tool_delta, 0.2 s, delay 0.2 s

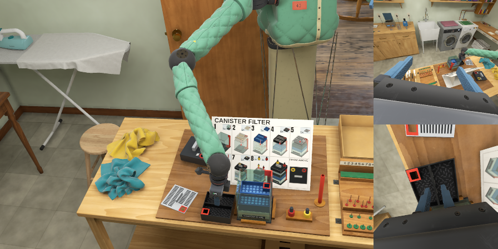R -55 1317 1061, -10 99 3, 27 0 96, 26. L 611 688 1330, -48 43 -76, -80 14 59, 110. Base. Camera 1394, -9 64 76, 99 14 0

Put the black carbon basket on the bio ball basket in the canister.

R502496529 L500500500 B500500500
